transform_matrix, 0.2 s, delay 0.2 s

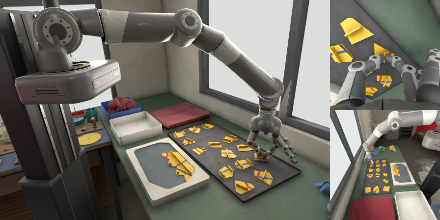R 707 239 37, 0 0 -100, 97 -23 0, 0, tips 0 -12 175, 30 115 165, 0 8 178, -30 112 167. Base. Camera 470 -570 560, -20 91 -36, 98 18 -8
matrix: 0.231 0.973 0.000 0.707 0.973 -0.231 -0.003 0.239 -0.003 0.000 -1.000 0.037; gripper: 0.000; thumb: 0.000 -0.012 0.175; index: 0.030 0.115 0.165; middle: 0.000 0.008 0.178; ring: -0.030 0.112 0.167
base: 0.000 0.000 0.000

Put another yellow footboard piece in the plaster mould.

matrix: 0.467 0.884 -0.003 0.664 0.884 -0.467 -0.001 0.241 -0.002 -0.002 -1.000 0.086; thumb: 0.000 0.003 0.168; index: 0.030 0.105 0.171; middle: 0.000 -0.016 0.165; ring: -0.030 0.107 0.171
